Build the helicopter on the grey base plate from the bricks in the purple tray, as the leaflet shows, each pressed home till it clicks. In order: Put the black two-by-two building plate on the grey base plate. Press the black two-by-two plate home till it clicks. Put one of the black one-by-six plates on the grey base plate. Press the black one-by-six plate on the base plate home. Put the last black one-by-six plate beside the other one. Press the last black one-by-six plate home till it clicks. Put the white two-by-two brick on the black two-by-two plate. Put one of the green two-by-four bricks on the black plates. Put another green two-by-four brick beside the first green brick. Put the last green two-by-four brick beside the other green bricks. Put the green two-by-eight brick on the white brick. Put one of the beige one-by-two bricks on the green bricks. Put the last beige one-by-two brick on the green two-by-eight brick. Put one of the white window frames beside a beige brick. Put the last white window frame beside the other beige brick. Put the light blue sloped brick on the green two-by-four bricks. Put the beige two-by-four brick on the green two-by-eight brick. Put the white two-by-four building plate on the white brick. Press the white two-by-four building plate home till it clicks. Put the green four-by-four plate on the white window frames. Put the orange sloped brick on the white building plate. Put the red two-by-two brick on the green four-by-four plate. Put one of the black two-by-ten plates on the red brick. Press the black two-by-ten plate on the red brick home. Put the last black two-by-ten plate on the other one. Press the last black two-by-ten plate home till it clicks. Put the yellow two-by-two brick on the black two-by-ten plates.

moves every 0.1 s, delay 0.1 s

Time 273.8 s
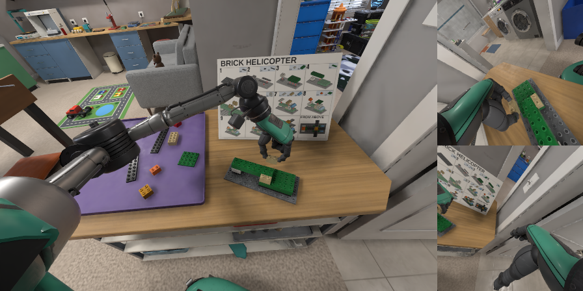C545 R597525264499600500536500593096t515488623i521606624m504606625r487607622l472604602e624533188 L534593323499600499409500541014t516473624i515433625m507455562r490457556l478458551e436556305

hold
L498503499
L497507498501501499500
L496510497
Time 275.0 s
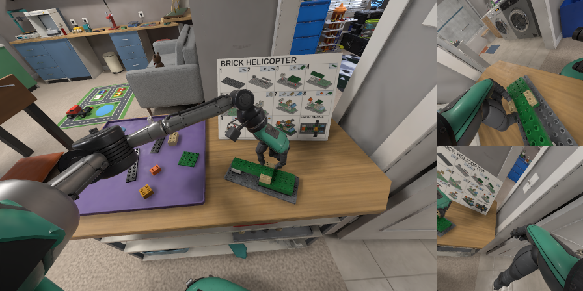C545 R597525264499600500536500593096t515488623i521606624m504606625r487607622l472604602e624533188 L532600321500600500410500543014t516473624i515433625m507455562r490457556l478458551e434560304

L500505500
L500505500
L500505500
L499506500
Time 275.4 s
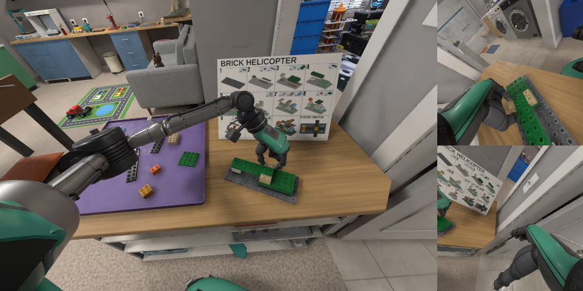C545 R597525264499600500536500593096t515488623i521606624m504606625r487607622l472604602e624533188 L532601322501600500410500543014t516473624i515433625m507455562r490457556l478458551e434560304

L499507500
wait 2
L499505500t501481494i503520494
L500504500t499500500i500501500
L500503500t500501500i500499500
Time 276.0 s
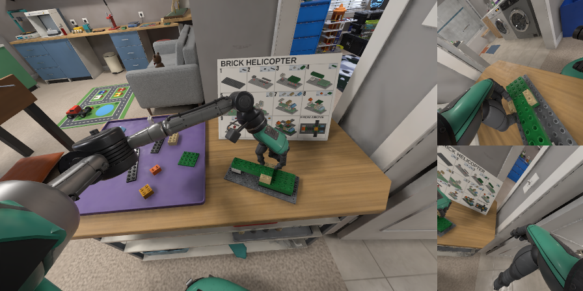C545 R597525264499600500536500593096t515488623i521606624m504606625r487607622l472604602e624533188 L532601322501600500410501543014t515473624i515433625m507455562r490457556l478458551e434560304

L499501500t500499500
Lt500499500
Lt501500500i500499500
Lt500503500i500497500
Lt501503499
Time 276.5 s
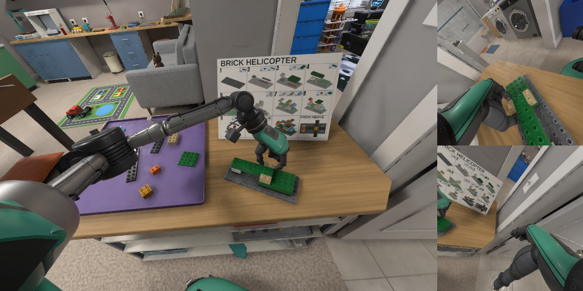C545 R597525264499600500536500593096t515488623i521606624m504606625r487607622l472604602e624533188 L532601321500600500410500543018t515475624i515430625m507455562r490457556l478458551e434560304

hold
Lt500504500i500495500m500501502r500501502l500501501
L500498500t500505500i501492500m500501506r500503503
L500495500i501491500r500502506l501502505
